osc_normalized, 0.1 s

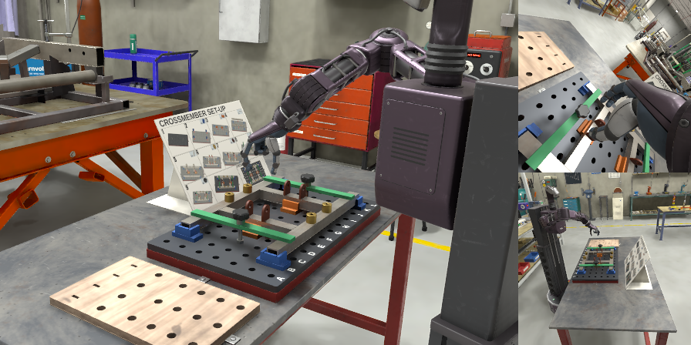R 451 34 214, 0 0 -100, 90 43 0, 48, tips 12 9 104, 20 69 105, 5 70 105, -8 34 55, -18 33 50. Base. Camera -428 854 588, 70 -65 -31, -67 -74 3

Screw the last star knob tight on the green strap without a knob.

[-0.003, -0.002, 0.003, 0.000, 0.000, 0.000, -0.17, 0.000, 0.000, 0.000, 0.000, 0.000, 0.000, 0.000, 0.000, 0.000, 0.000, 0.000, 0.000, 0.000, 0.000, 0.000, 0.000, 0.000, 0.000]
